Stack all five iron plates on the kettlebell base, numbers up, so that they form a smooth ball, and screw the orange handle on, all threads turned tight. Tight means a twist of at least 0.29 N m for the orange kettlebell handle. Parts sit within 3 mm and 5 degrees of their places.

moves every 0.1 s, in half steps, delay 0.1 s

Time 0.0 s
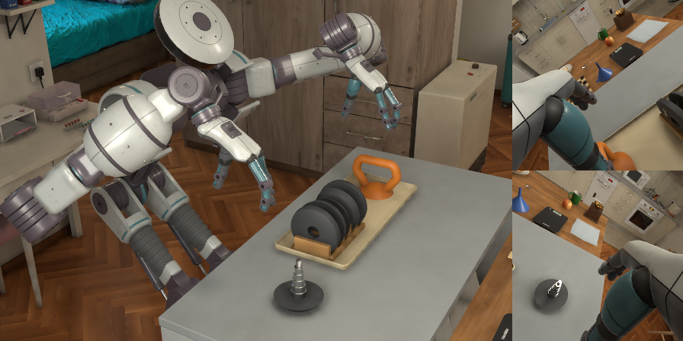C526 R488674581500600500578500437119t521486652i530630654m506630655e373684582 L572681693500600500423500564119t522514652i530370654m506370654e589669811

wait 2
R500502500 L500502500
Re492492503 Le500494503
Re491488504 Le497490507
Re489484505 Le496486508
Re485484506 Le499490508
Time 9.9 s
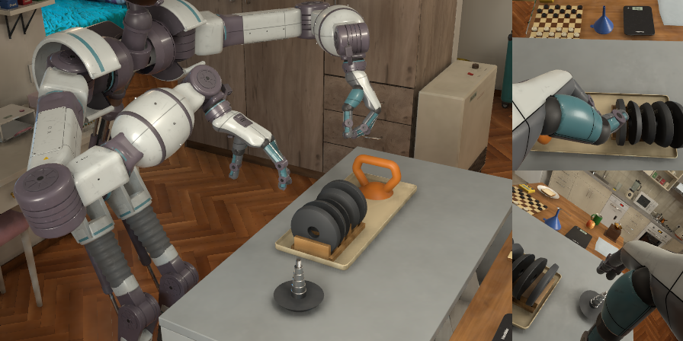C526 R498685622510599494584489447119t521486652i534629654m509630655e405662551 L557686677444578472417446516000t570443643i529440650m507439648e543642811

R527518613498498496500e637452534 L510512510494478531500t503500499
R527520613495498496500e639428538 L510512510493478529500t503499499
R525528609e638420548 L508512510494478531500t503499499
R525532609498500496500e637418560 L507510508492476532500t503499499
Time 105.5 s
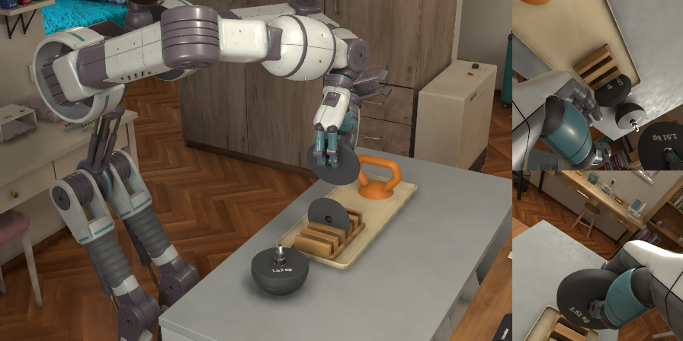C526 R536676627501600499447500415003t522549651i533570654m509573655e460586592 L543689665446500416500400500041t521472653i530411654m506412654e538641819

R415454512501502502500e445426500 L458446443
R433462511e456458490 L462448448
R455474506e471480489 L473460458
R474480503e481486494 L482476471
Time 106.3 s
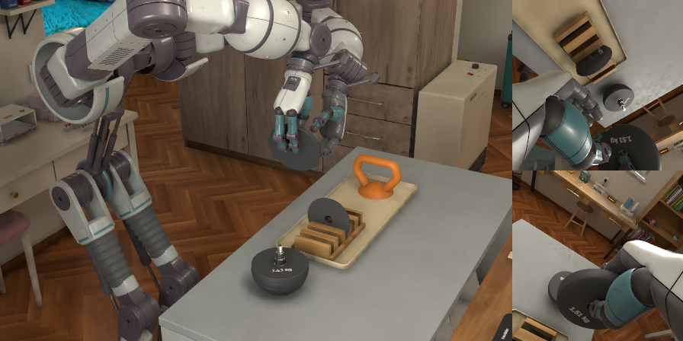C526 R518668629500600500446500416003t522549651i533570654m509573655e449574590 L533676651446500416500400500041t521472653i530411654m506412654e544637810

hold
hold
hold
L497498499
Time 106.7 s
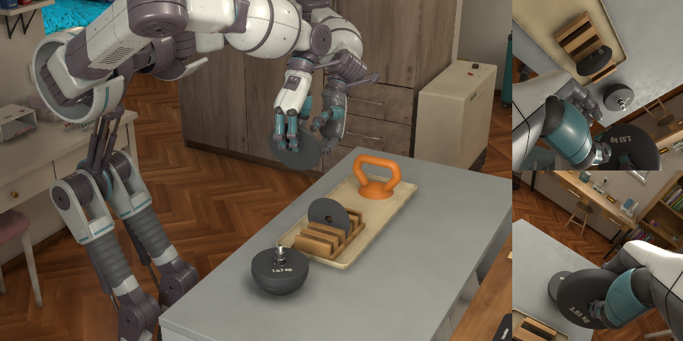C526 R518668629500600500446500416003t522549651i533570654m509573655e450574590 L533677651446500416500400500041t521472653i530411654m506412654e544637810

hold
hold
hold
R495490496504500498500 L498498496
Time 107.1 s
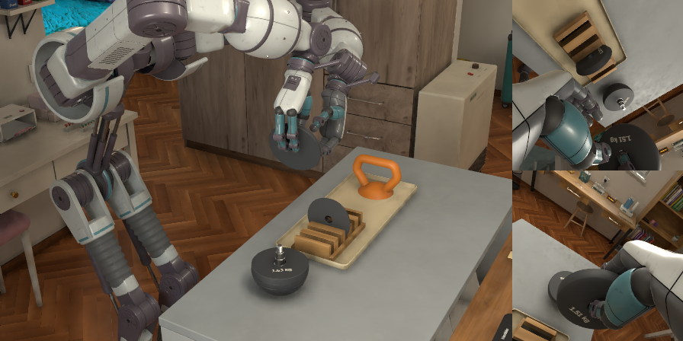C526 R518668629500600500446500416003t522549651i533570654m509573655e450574590 L533676651446500416500400500041t521472653i530411654m506412654e544637810

R494490489506502494500 L496498493
R490490478511504492500 L495498482502504499500
R485492469517506489500 L495500471504508498500
R482496459522512486500e435516440 L498500455505512497500
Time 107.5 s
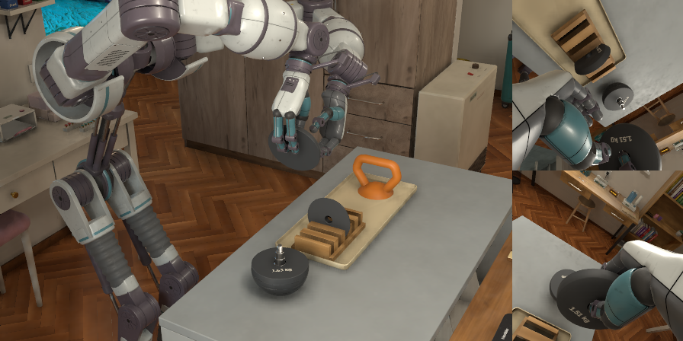C526 R517668626505600507445508417003t522549651i533570654m509573655e443576584 L533676648444501417499400499041t521472653i530411654m506412654e546637806

R480500454524518482500e426522436 L500504445504518495500
R480500451523522480500e423524437 L504504441506522494500
R480504454523524480500e422528440 L506508440508526493500
R480504459521528480500e426528447 L508506439509526491500
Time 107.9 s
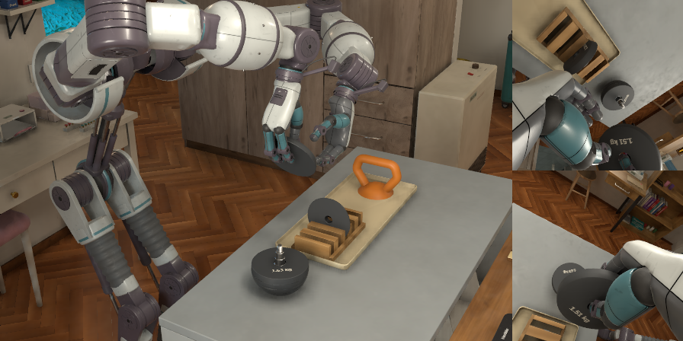C526 R514671617519596521436529429002t522549651i533570654m509574655e429581571 L533678636433507426496400495041t521472653i530411654m506412654e552636789

R479506461519530481500e428530452 L506510440509528491500
R479510461517528481500e431530458 L506512440509528491500
R480512463515528481500e431530460 L506514440508530489500
R480514463514530479500e430532463 L505516438506530490500
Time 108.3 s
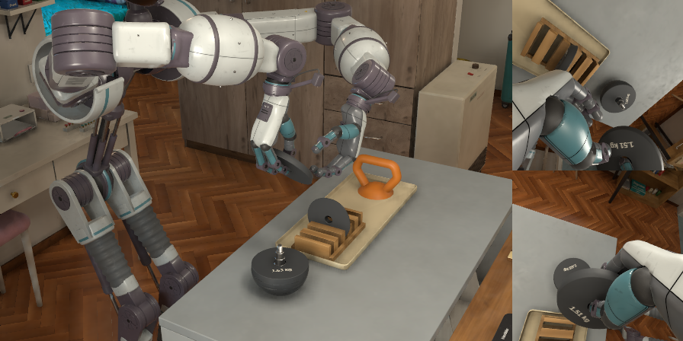C526 R512674610534590527429543445002t522550651i533571654m509574655e418586564 L534680626422514440489401491041t521472653i530411654m506412654e556636774

R479516466514530479500e432534467 L500520438506530490500
R480518468513530477500e428534469 L499522439506528490500
R481522469512528475500e430536472 L500524441505528488500
R479528470512528475500e428540473 L498530442503528489500
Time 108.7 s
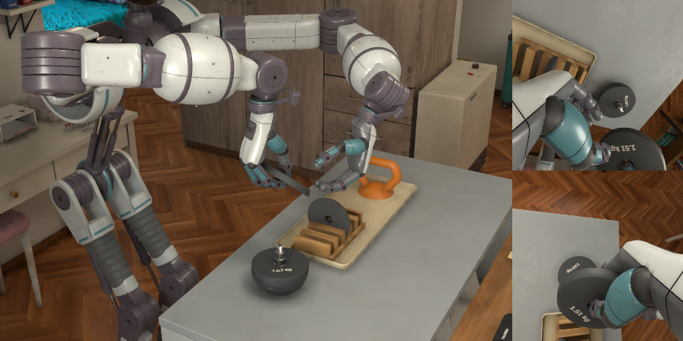C526 R510679602555580524427560467002t522550651i533571654m509575655e401595555 L535686613411523461479403490041t521472653i530411654m506412654e557636746

R480532472511526474500e424544473 L496534443503526489500
R481540474510524472500e426546477 L495542446502524492500
R481548474509522470500e424552478 L495548448502522492500
R481558478508518468500t503523490m499483492e428562480 L493558458502516495500
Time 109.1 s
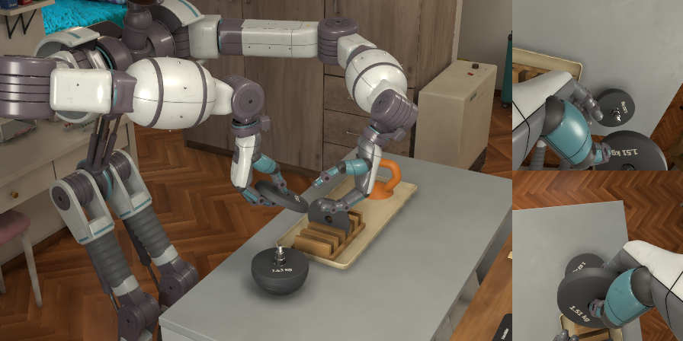C526 R508687597570568519434573482002t522550651i533571654m509575655e391602551 L534693603407529476472404492041t521472653i530411654m506412654e555637731

R485564481506512465500e427564483 L492562465500512496500
R487564489505506468500t503524489m498484492e440566487 L494570481
R491554496505502472500e451556490 L497558490
R494534501503500480500e468534495 L499536498
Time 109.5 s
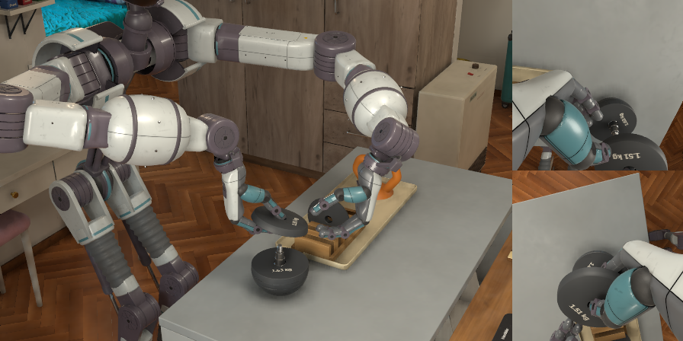C526 R507701593586549515452587492002t522551651i533572654m509576655e376617547 L533707597406531483470405494041t521472653i530411654m506412654e551645717

R493524504502498487500 L497530504
L499510503
R496494502
hold
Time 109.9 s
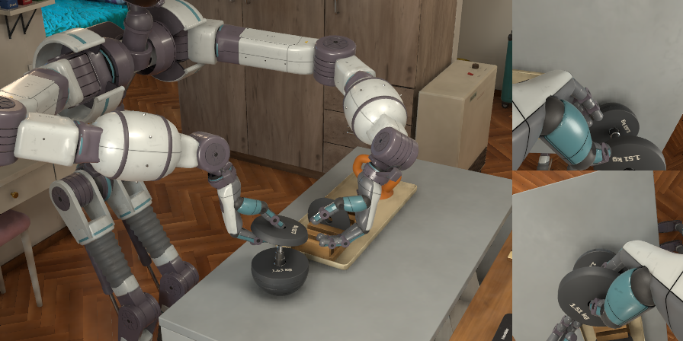C526 R506705593588544517457590492002t523552650i533572654m508576655e374620547 L533711597406531483470405494041t521472653i530411654m506412654e551647717

hold
hold
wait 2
R499492503 L499498503
L500498504
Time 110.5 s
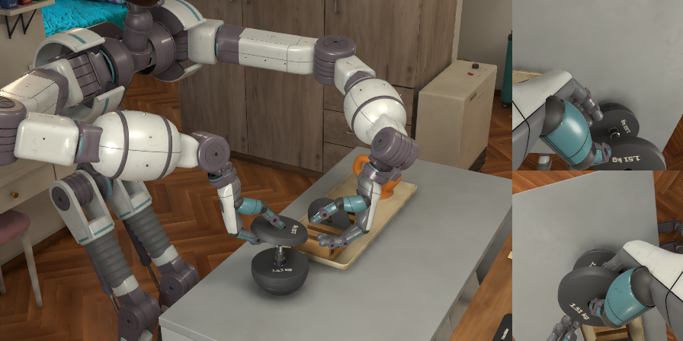C526 R506705593588544517457590492002t523552650i533572654m508576655e374620547 L533711597407531483470405494041t521472653i530411654m506412654e551647717

hold
R496494502 L499498503
hold
hold
L490498499498500501500
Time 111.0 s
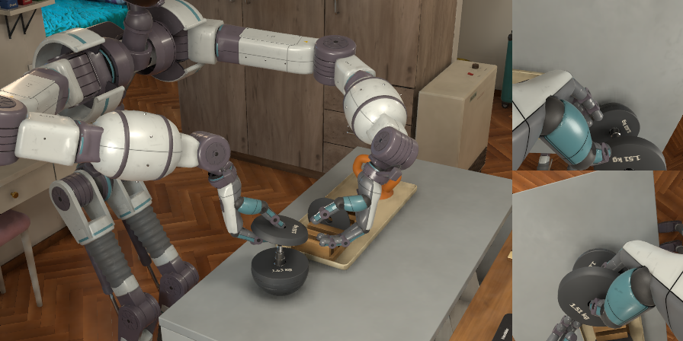C526 R506705593588544517457590492002t523552650i533572654m508576655e374620547 L533711597407531483470405494041t521472653i530411654m506412654e552647718

Rt502522490m499482492 L483496493499500503500
L469496489
L458492486499500503500e495496491
L452492487499500503500e496494493
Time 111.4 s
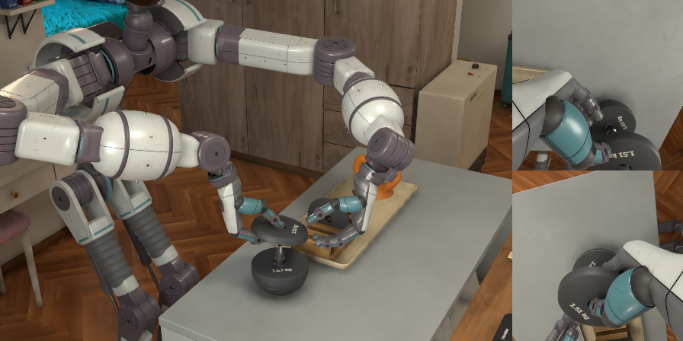C526 R506705593588544517457590492002t523552650i533572654m508576655e374620547 L528711595406529483471404494041t521472653i530411654m506412654e551648717

L458488491
L464494497
L476492497
L486494499
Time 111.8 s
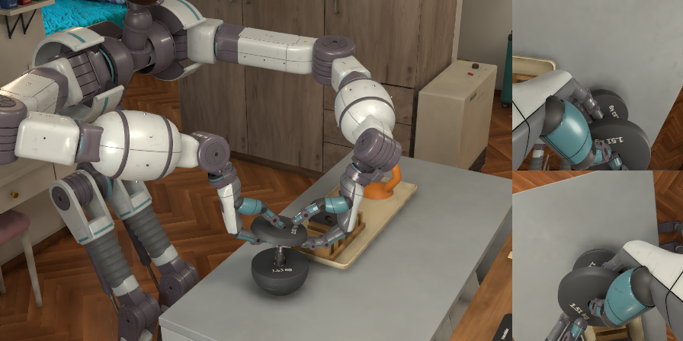C526 R506705593588544517457590492002t523552651i533572654m508576655e374620547 L521709594406529483472404495041t521472653i530411654m506412654e551646716

hold
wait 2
Lt500496500i500503500m500503500
Lt500494500i500504500m500505500
Li500504500
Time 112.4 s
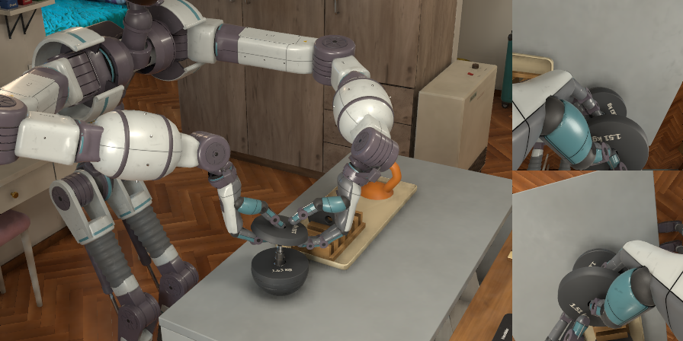C526 R506705593588544517457590492002t523552651i533572654m508576655e374620547 L520709593406529482472404495036t521469653i530413654m506414654e551646716

Lt500496500i500504500m500505500
Lt500496500i500504500m500505500
Li500504500m500505500
Lt500497500i500504500m500505500
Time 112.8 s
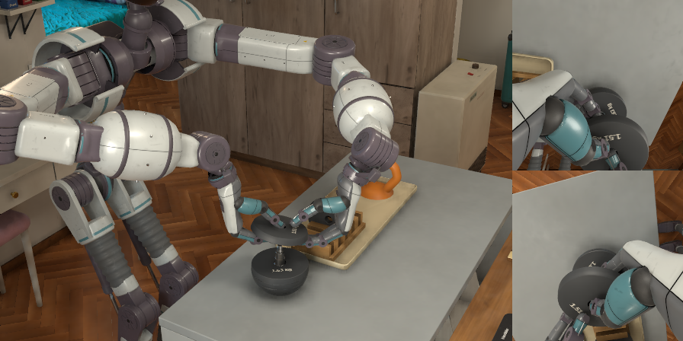C526 R506705593588544517457590492002t523552650i533572654m508576655e374620547 L520709593406529482472404495025t522464653i530418654m506420654e551647716

Rt501521491 Lt500496500i500504500m500505500
Li500504500m500501500
Lt500496500i500505500m500499500
Lt500501500i500505500
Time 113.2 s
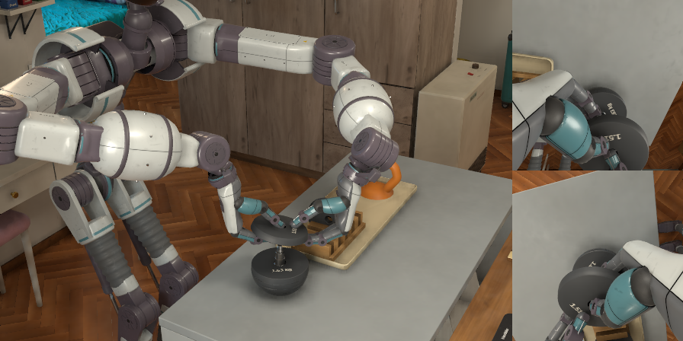C526 R506705593588544517457590492002t522552651i533572654m508576655e374620547 L520709593406529482472404495019t522462653i530423655m506421655e551647716

Li500505500
Lt501488497i500506498m500505498
Lt502475492i500513495m500509497
Lt504466487i499518492m501512495
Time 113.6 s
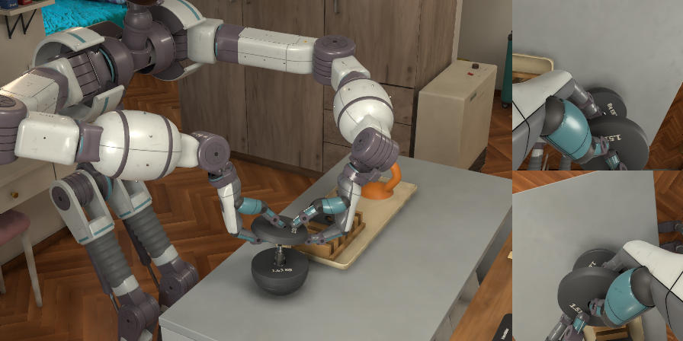C526 R506705593588544517457590492002t522552651i533572654m508576655e374620547 L520709593406528482472404495016t522460653i530426654m506423654e551647716

hold
Li499519493
Lt504470488m500511496
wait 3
R498498501t500511496i499492497m500491496
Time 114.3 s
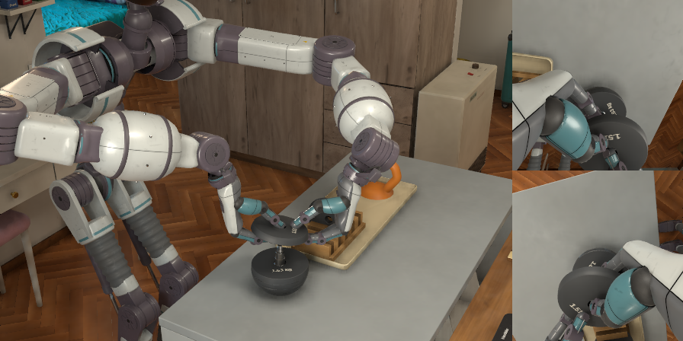C526 R507705593588543517457590493002t522552651i533572654m508576655e374620547 L520709593406528482473404495014t521459653i529426654m506424654e551647716

Rt499500500i500499500m500499500
Rt500499500i500501500m500501500
hold
Rt500498500i500499499m500499499
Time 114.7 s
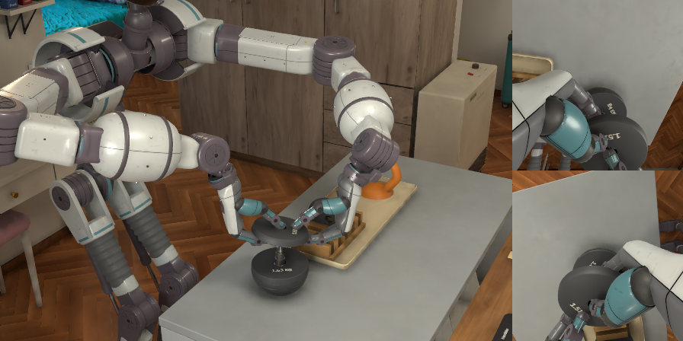C526 R507706593589543517458590493006t522551651i533576655m509579656e374620547 L520709593406528482472404495013t521458652i529425654m506423655e551647716

Rt500498500m500499499
Rt500496500i499500499m499502499
Ri499500499
Rm499501499
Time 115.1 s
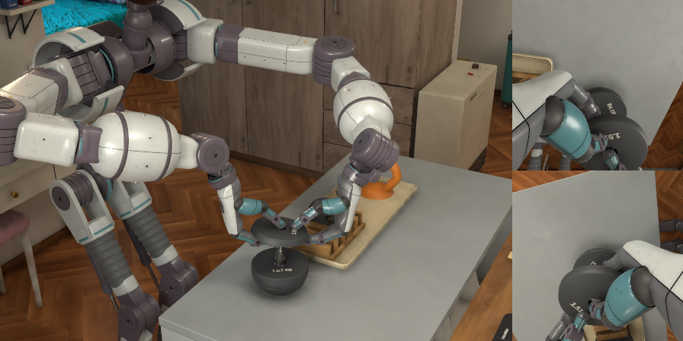C526 R507705593589543517458590493012t522549651i533579655m508582656e374620547 L520709593406528482472404495013t521457652i529425654m506423655e551647716

hold
Ri500497499m500499499
Ri500496499m500498499 Lt504473489i500521491m501513494
R499494503i500495499
R501492502
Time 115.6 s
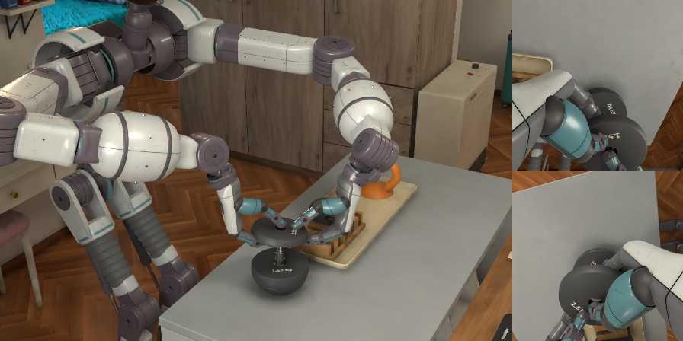C526 R507705593589543517458590493014t522547651i533580654m508583655e374620547 L520709593406528482472404495013t521457652i529425654m506423655e551647716

R498490501i499495499 L499496503501500497500
R490490499497500504500i499494499m501497499e494506501 L499496503502500492500
R480494497497500506500e483512498 L497496504503500485500
R472498495498500508500i499493499e479516500 L498494505504500482500
